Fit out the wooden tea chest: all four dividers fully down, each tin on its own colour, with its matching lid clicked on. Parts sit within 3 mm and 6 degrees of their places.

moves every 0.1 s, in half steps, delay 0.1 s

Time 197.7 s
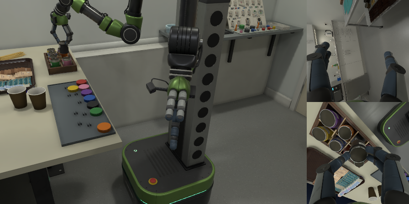C529 R378600588500600500596500472035t500474645i512526646m488527647e471585584 L515587373488546412506589545126t500575645i512426647m488426647e531586489

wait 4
R503498500
R504498498
hold
hold
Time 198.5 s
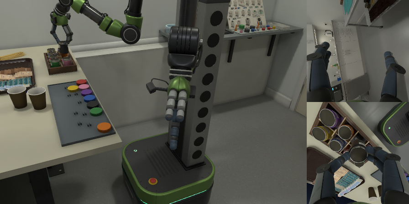C529 R378601588500600500596500472035t500474645i512526646m488527647e471585584 L515587373488546412506589545126t500575645i512426647m488426647e531586489

hold
R504504501
R507512501
R507528501
R504542501
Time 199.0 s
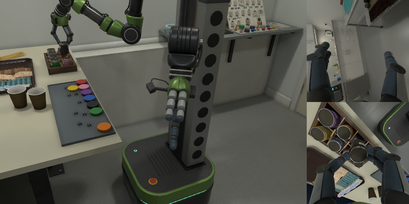C529 R379602588500600500596500472035t500474645i512526646m488527647e472586584 L515587373488546412506589545126t500575645i512426647m488426647e531586489

R502552501
R502556501
R502552501
R502546501
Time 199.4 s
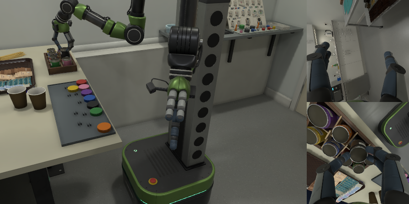C529 R379611588501600500596500472035t500474645i512526646m488527647e476586584 L515587373488546412506589545126t500575645i512426647m488426647e531586489

R502536501
R503528500
R503520500
R502512501
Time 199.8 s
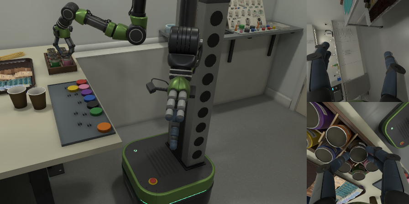C529 R379617588500600500596500472035t500474645i512526646m488527647e478586584 L515587373488546412506589545126t500575645i512426647m488426647e531586489

R502506501
hold
hold
Rt500508498i500494499m500493498
Rt500501500i500500501m500500501
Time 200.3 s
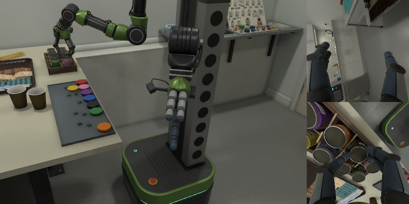C529 R379618588500600500596500472035t500474645i512525646m488527646e479586584 L515587373488546412506589545126t500575645i512426647m488426647e531586489

R502500501t500499500i500502500m500501500
Rt500498500i500503500m500503500
Rt500497500i500504500m500504500
Rt500494500i500506500m500506500
Rt500494500m500504500
Rt500496500m500502500
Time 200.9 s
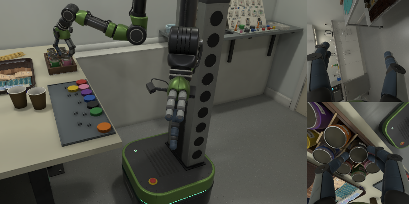C529 R379619588500600500596500472045t500469645i512530647m488532647e479586584 L515587373488546412506589545126t500575645i512426647m488426647e531586489

hold
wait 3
R502492501
R502484501
R501470498
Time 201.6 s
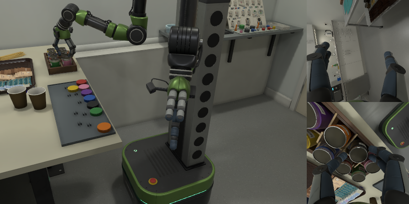C529 R379618588500600500596500472051t500465645i512533647m488534647e479586584 L515587373488546412506589545126t500575645i512426647m488426647e531586489

R505456494
R516450477
R532456451
R548466421
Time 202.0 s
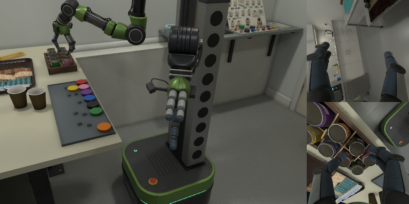C529 R380611585500600500596500472051t500465645i512533647m488534647e478586584 L515586373488546412506589545126t500575645i512426647m488426647e531586489

R560472399
R567478387
R570484384498498499500
R569488381
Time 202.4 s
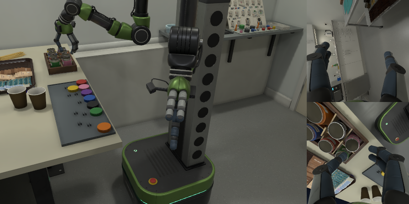C529 R390606568500600501596500472051t500465645i512533647m488534647e482586584 L516587373488546412506589545126t500575645i512426647m488426647e531586489

R571492383498498499500
R571494383
R571496383
R569498381498498499500
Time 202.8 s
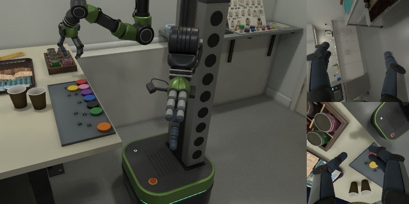C529 R402605547500600501596500473051t500465645i512533647m488534647e485586585 L515587373488546412506589545126t500575645i512426647m488426647e531586489

R569500381
R569502381
R571504383
R571508383498498499500
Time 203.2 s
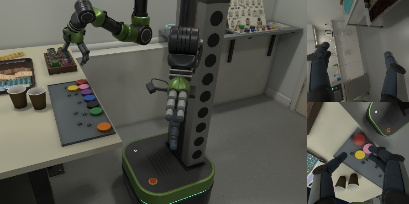C529 R414605526500600500596500473051t500465645i512533647m488534647e482586582 L515587373488546412506589545126t500575645i512426647m488426647e531586489

R571510383
R570514384
R567518387
R559526401
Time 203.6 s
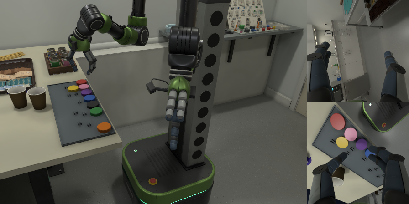C529 R426607506500600500597500474051t500465645i512533647m488534647e478586573 L516587373488546412506589545126t500575645i512426647m488426647e531586489

R548534421498498499500
R531546448
R517558475
R506558492
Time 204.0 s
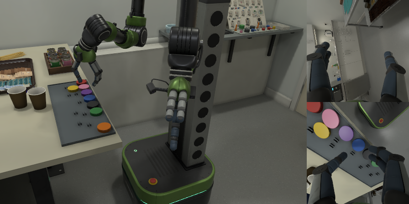C529 R434614492500600500597500475051t500465645i512533647m488534647e477584565 L516587372488546412506589545126t500575645i512426647m488426647e531586489

R503546503
R500528503
R500512503
hold
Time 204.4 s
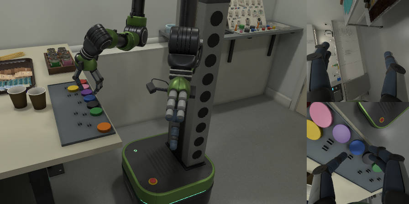C529 R434621491500600500597500475051t500465645i512533647m488534647e478585567 L516587373488546412506589545126t500575645i512426647m488426647e531586489

hold
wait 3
R499500504
hold
hold
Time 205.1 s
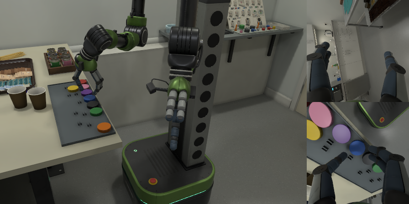C529 R434622492500600500597499475051t500465645i512533647m488534647e478585567 L516587372488546412506589545126t500575645i512426647m488426647e531586489

hold
R500500503500498500500t500504500i500496500m500496500
R500504503500496500500t500505500i500495500m500495500
R499516504500494500500t500505500i500495500m500495500
R499526504t500502500i500498500m500498500
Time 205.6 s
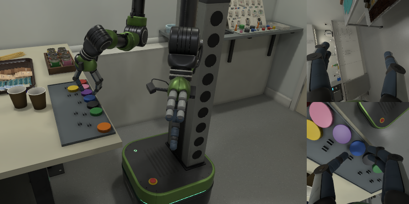C529 R434622492501600500597499476044t500469645i512530647m488530647e478585567 L516587372488546412506589545126t500575645i512426647m488426647e531586489

R500530503499496502500t500507499i500494499m500494499
R499528502499498502500t500503500i500498500m500497500
R502522501t500507499i500494499m500493499
R500514503t500498500i500502500m500501500
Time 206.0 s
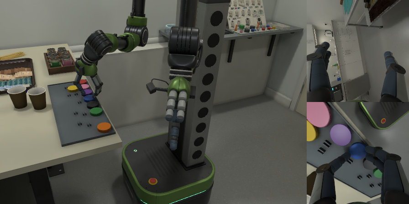C529 R434627492500600500598500479035t500474645i512526646m488526646e479585569 L516587372488546412506589545126t500575645i512426647m488426647e531586489

R502506501
Rt500496501
Rt500496501m500502500
hold
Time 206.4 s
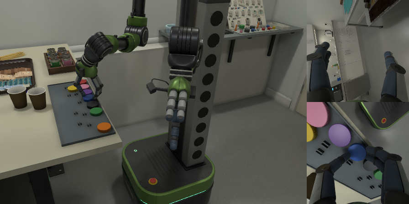C529 R434629492500600500598500479036t500473645i512527646m488527646e479585569 L516587372488546412506589545126t500575645i512426647m488426647e531586489

Rt500497501
hold
Rt500502500i500498500m500497500
Rt500505500i500496500m500496500
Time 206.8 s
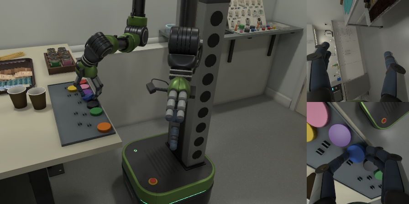C529 R434629492500600500598500478039t500471646i512528646m488527646e479585569 L515587372488546412506589545126t500575645i512426647m488426647e531586489

Rt500505500m500496500
Rt500505500i500496500m500501500
Rt500505500i500496501
Rt500506500i500501501
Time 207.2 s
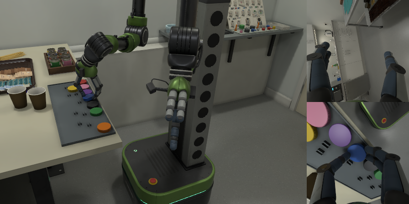C529 R433629492500600500598500478034t500474646i512524646m488526647e479585569 L515587372488546412506589545126t500575645i512426647m488426647e531586489

Rt500509497i500494498m500492498
Rt500519493i500485495m500484496
Rt500526488i500479492m500478493
hold
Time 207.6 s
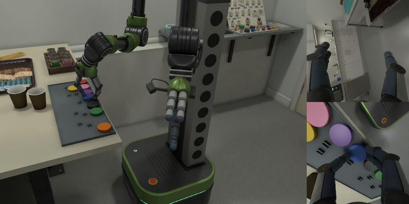C529 R433629492500600500598500478032t500476645i512524646m488525646e479585569 L515587372488546412506589545126t500575645i512426647m488426647e531586489

Rt500527488i500480493m500478493
R502498504
R502496504
R500488503
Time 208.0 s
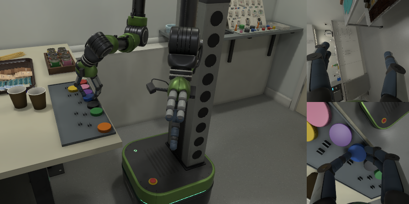C529 R434629492500600500598500479031t500476645i512523646m488525646e479585569 L516587372488546412506589545126t500575645i512426647m488426647e531586489

R502480501
R500460500
R502442501
R500418503
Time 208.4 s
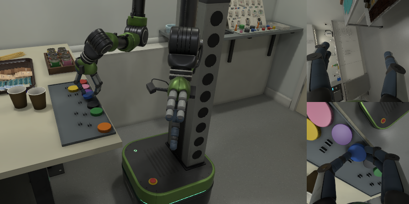C529 R434624492500600500598500479031t500476645i512523646m488525646e479585569 L516587372488546412506589545126t500575645i512426647m488426647e531586489

R500402503
R499398502
R498406506
R483426525
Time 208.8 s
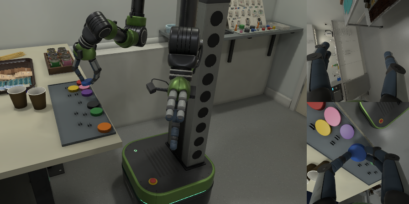C529 R433608492500600499598500478031t500476645i512523646m488525646e477584565 L516587372488546412506589545126t500575645i512426647m488426647e531586489

R468446549498502499500
R447464576497502500500
R436474595494504501500
R426480608
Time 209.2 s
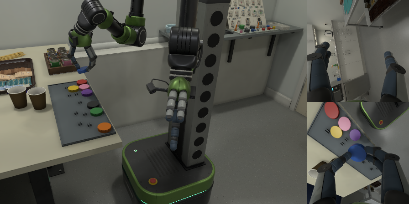C529 R427599501500600498597499478031t500476645i512523646m488525646e476584566 L516587372488546412506589545126t500575645i512426647m488426647e531586489

R424484611496504502500
R423488612496502502500
R423492612496504502500
R423494612496504502500
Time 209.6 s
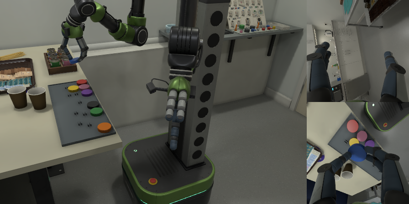C529 R414596520500600495597499476031t500476645i512523646m488525646e477586574 L516587373488546412506589545126t500575645i512426647m488426647e531586489

R423494612496504502500
R423496612496502502500
R423498612496502502500
R423498612495504503500
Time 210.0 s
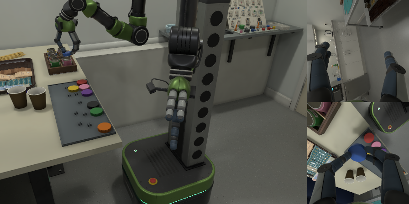C529 R400596539500600492597498474031t500476645i512523646m488525646e478586579 L515587373488546412506589545126t500575645i512426647m488426647e531586489

R421500611495504503500i500481494
R421500611495504503500
R421502611496504502500
R424506611496504502500
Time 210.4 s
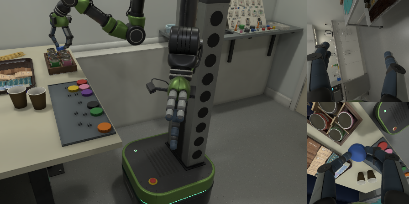C529 R386596558499599489596498472031t500476645i512523646m488525646e475586581 L515587373488546412506589545126t500575645i512426647m488426647e531586489

R424508611496504502500
R424510611496502502500
R424510611496502502500
R426514608496502502500
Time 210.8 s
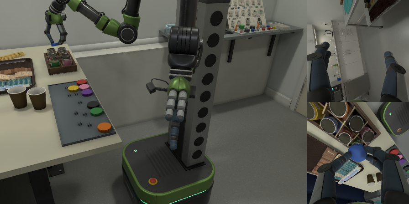C529 R373597577498599486596498471031t500476645i512523646m488525646e467585583 L515587373488546412506589545126t500575645i512426647m488426647e531586489

R433518600496504502500
R444526583
R458532561499502502500
R476530537499502502500
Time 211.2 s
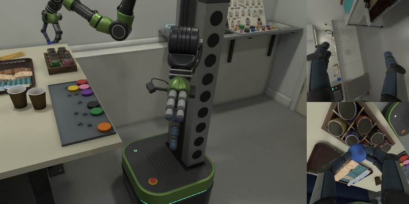C529 R361601594498599483595497469031t500476645i512523646m488525646e457582587 L515586373488546412506589545126t500575645i512426647m488426647e531586489

R492524517
R499514504
hold
R501502498
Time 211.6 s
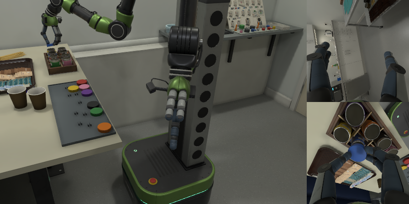C529 R359605597497598483595497468031t500476645i512523646m488525646e456582589 L515586373488546412506589545126t500575645i512426647m488426647e531586489

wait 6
R503498500
hold
hold
R506504499
R507508498
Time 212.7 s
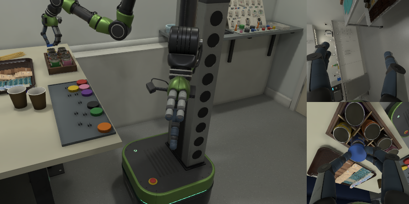C529 R359606597497598483595497468031t500476645i512523646m488525646e457582588 L515586373488546412506589545126t500575645i512426647m488426647e531586489

R507518498i500482495m500478492
R506526499
R506528499
R503522500
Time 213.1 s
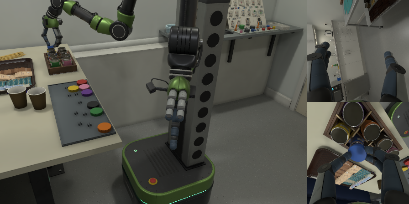C529 R360608597497598483595497468031t500476645i512524646m488525646e458583588 L515586373488546412506589545126t500575645i512426647m488426647e531586489

R503514500
R500510500
R501506498
hold
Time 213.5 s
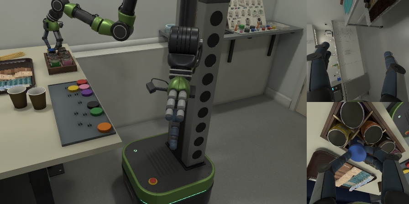C529 R360612596497598483595497468031t500476645i512524646m488525646e460583588 L515586373488546412506589545126t500575645i512426647m488426647e531586489

R501500496
R501500496
R501502493506500499500
R501504493512500497500
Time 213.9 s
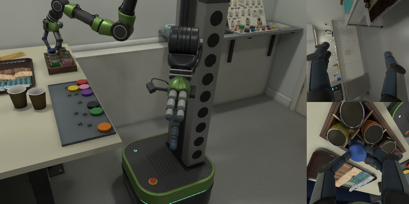C529 R360612596497599483595498468031t500476645i512523646m488525646e460583588 L515586373488546412506589545126t500575645i512426647m488426647e531586489

R501506493518500497500
R501506493519500495500
R501508493518500497500
R501508496518500497500
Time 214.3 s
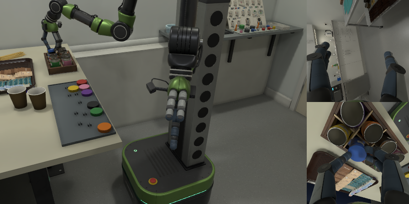C529 R360612595498600492595499468031t500476645i512524646m488525646e459583586 L516587373488546412506589545126t500575645i512426647m488426647e531586489

hold
R503508503
hold
hold
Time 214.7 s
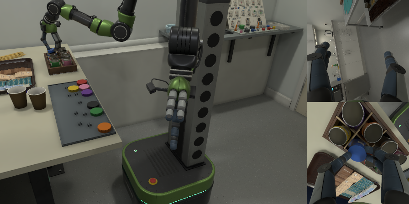C529 R359613595499600500595501468031t500476645i512524646m488525646e459583585 L516587373488546412506589545126t500575645i512426647m488426647e531586489

hold
R503500503
R503492503
R503482505490500500500
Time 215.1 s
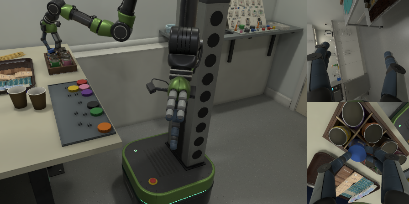C529 R360612595499600500595501468031t500476645i512524646m488525646e459583585 L516587373488546412506589545126t500575645i512426647m488426647e531586489

R502470507480500502500
R502462510473500504500
R502462507473498504500
R502472507480498502500
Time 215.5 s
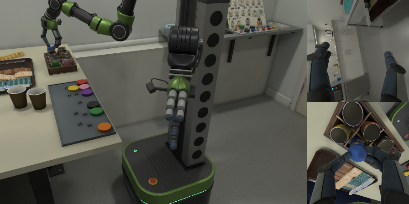C529 R360608596498599489595499468031t500476645i512524646m488525646e458583587 L515586373488546412506589545126t500575645i512426647m488426647e531586489

hold
R502496501497500500500
hold
hold
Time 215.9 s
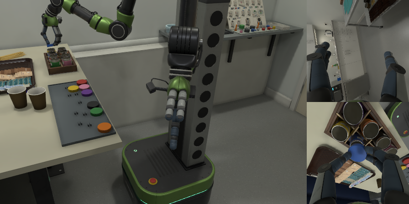C529 R360605596497598483595497469031t500476645i512524646m488525646e457582588 L515586373488546412506589545126t500575645i512426647m488426647e531586489

hold
R503504500
R502510501
R502520501
R502528501
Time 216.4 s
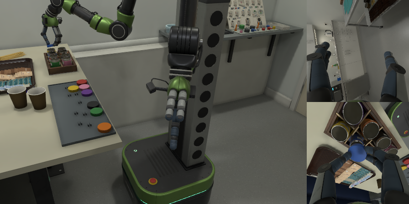C529 R360606596497598483595498469031t500476645i512524646m488525646e458582588 L515586373488546412506589545126t500575645i512426647m488426647e531586489

R502528501
R502522501
R502514501
R503508500
